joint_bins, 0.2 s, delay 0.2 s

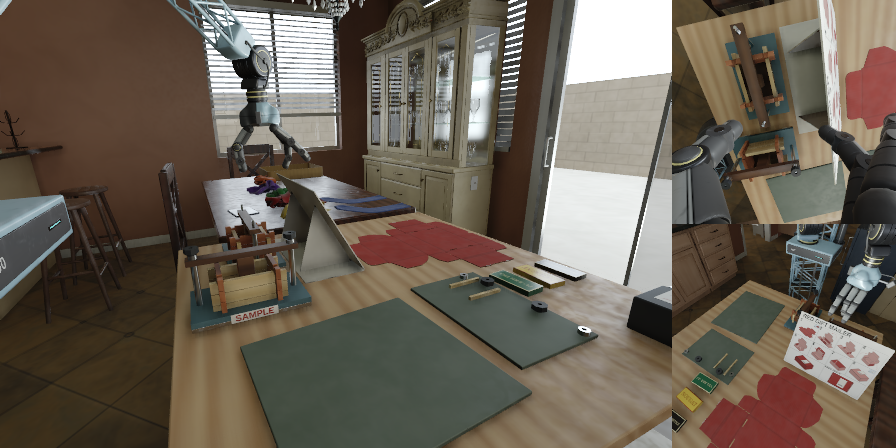R joints -45 32 -8 93 7 51 49, 620 461 329, 5 6 -100, 97 -25 3, 104, tips 0 -69 176, 30 125 157, 0 58 178, -30 124 157. Torso joints 530. Base. Camera 411 -574 439, 37 88 -29, 92 -40 -4

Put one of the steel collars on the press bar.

140 125 125 139 135 116 125 125 128 132 128 128 128 128 128 122 120 128 128 128 128 128 128 128
